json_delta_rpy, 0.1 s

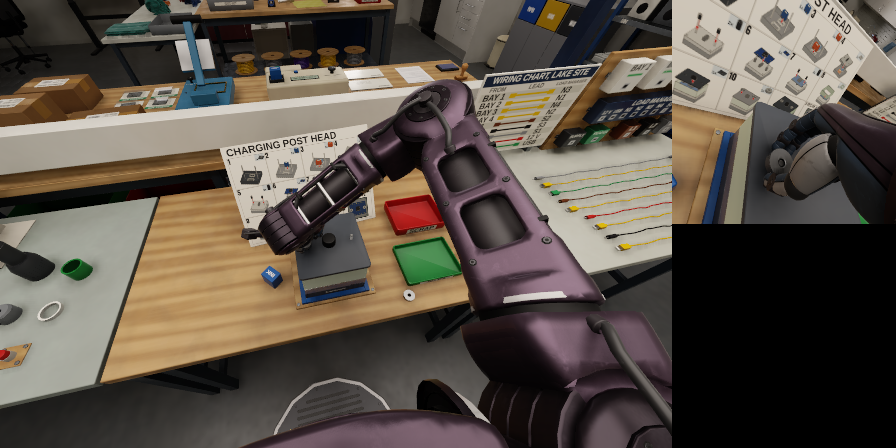R 467 -16 157, 1 3 -100, 89 -46 -1, 25, tips 12 19 104, 20 55 107, 5 57 105, -8 36 47, -18 35 43. Base. Head -13 52. Camera 125 -19 649, 61 -14 -78, -22 -98 0

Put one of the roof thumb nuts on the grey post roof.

{"arm": {"position": {"x": 0.1, "y": 0.0, "z": 0.5}, "rotation": {"roll": -0.5, "pitch": 0.1, "yaw": 5.5}, "grip": 0.41, "thumb": {"thumb_x": 0.1, "thumb_y": -4.0, "thumb_z": 0.1}, "index": {"index_x": 0.1, "index_y": 5.8, "index_z": -0.1}, "middle": {"middle_x": 0.0, "middle_y": 4.2, "middle_z": 0.2}}}
